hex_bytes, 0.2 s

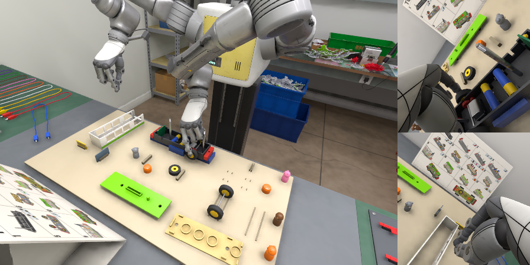R -271 321 677, 0 100 0, -47 0 -88, 0, tips 18 44 133, 24 53 135, 7 47 77, -11 44 69. L 20 448 547, 31 94 -15, 41 1 91, 55, tips 11 -4 134, 16 -102 136, 7 -49 68, -11 -47 60. Base. Camera 505, 4 59 80, 100 -6 0

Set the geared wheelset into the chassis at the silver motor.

800800800800800800FFF7E87988267EA8708328008017DE8008017DE8008008008008008007718008618007FB7A57F9800800800800800800800800800
